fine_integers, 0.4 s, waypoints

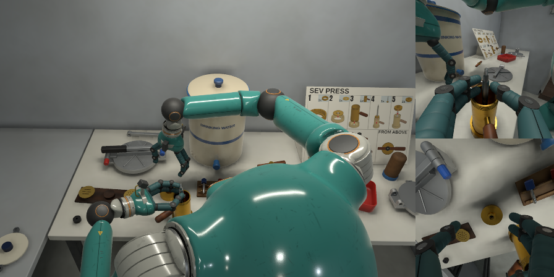R 499 5 115, 7 10 -99, -81 -57 -11, 85, tips 0 -52 145, 12 50 147, -12 50 147. L 358 41 136, 1 -98 -18, -100 -1 -2, 15, tips 0 18 145, 12 -14 147, -12 -14 147. Base. Camera -262 311 906, 66 -40 -64, -51 -86 1
49855,502,11527,-26863,13868,-283,8515,0,-5192,14533,1152,5038,14659,-1152,5029,14676,35833,4091,13625,13414,-13520,11364,1474,0,1753,14515,1152,-1434,14686,-1152,-1426,14708,0,0,0

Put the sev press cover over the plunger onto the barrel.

48456,1097,8428,-28377,13581,-229,8595,0,-5197,14521,1151,5033,14656,-1152,5072,14673,35550,8135,14340,13424,-13528,11359,4977,0,3425,14528,1151,-3263,14686,-1152,-3272,14710,-38,42,-2
